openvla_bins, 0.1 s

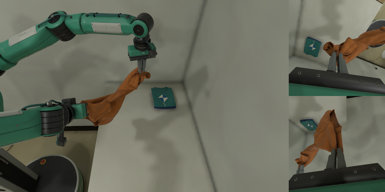R -248 43 661, 6 -11 99, -99 7 7, 4. L -13 -122 766, -3 67 74, -96 18 -21, 5. Base. Camera 1018, 4 -68 -73

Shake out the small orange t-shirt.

128 127 126 124 124 135 15 129 129 131 128 128 128 10 128 128 128
